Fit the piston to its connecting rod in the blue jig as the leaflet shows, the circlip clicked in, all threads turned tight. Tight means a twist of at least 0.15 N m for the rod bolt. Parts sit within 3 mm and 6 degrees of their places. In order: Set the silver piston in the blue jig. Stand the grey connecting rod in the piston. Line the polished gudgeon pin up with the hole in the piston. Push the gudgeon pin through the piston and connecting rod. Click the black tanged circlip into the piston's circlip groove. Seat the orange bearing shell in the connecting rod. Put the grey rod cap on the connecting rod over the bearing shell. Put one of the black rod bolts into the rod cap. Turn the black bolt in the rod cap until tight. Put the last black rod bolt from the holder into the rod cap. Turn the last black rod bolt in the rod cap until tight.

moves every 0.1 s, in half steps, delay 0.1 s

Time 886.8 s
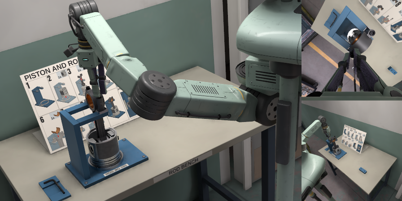C528 R434667582500600500541500591010e479639512

R500500500500624500500e501494501
R500500500499626499500e499500501
R500500500499624499500e500500500
R500500500500622500500e499502501
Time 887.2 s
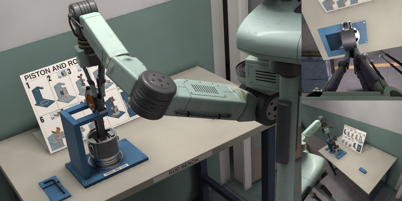C528 R434667582500600500597500525010e479639512

R501500501500624500500e499504501
R500500500500626500500e499500501
R500500500499624499500e499500501
R501500499500626500500e500498500
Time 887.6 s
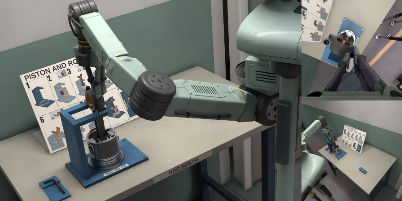C528 R434667583500600500587500450010e479640512

R501500499500626500500e500500500
R501500499500626500500e503496500
R501500499499624501500e499500501
R500500500499622501500e501496501
